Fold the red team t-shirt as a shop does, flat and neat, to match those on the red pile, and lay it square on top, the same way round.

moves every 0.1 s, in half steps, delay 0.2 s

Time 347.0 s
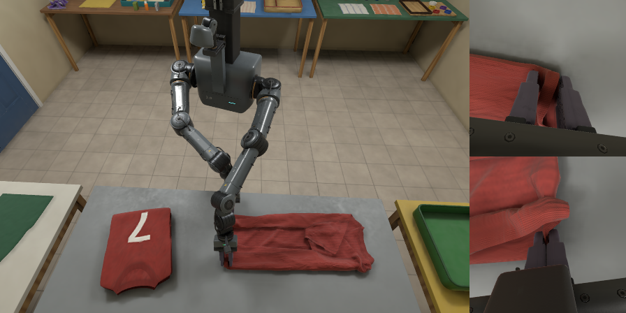C549 R494783398502582442400504503005e436714487 L490786345502586449400504504025e521704444

L494512506501500502492
hold
hold
L496512505501502502500
L496512505501502502491
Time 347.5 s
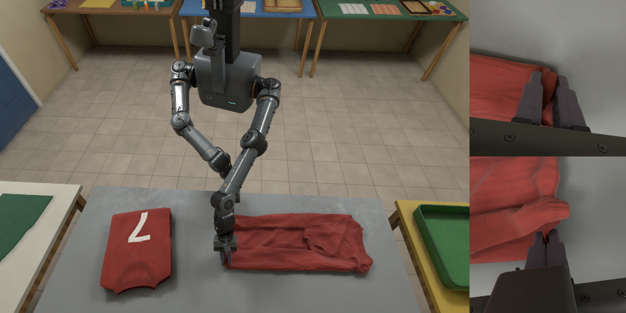C549 R494783398502582442400504503005e436714487 L489786345502586449400505504018e520704445

L495512508501502502491
L495512508501500502495
L496512505503500501495
L496512505503500501495
hold
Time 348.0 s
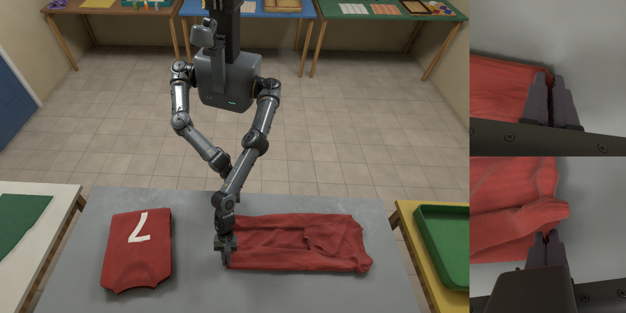C549 R494783398502582442400504503005e436714487 L489786345501586449400504505009e520704445

L497510507
hold
hold
hold
L499512505
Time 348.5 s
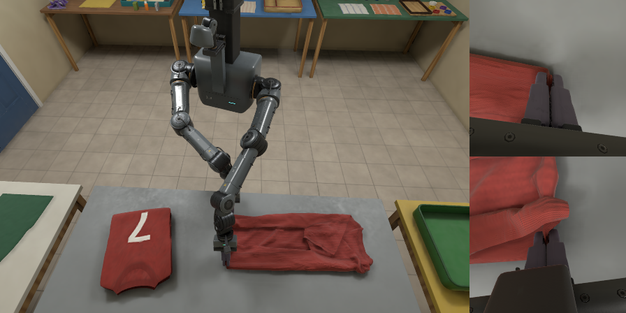C549 R494783398502582442400504503005e436714487 L489786345501586449400504504006e520704445

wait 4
L496512505e499516505
L496512505500502500500e496522505
Le496520505
L499512505
Le498516501
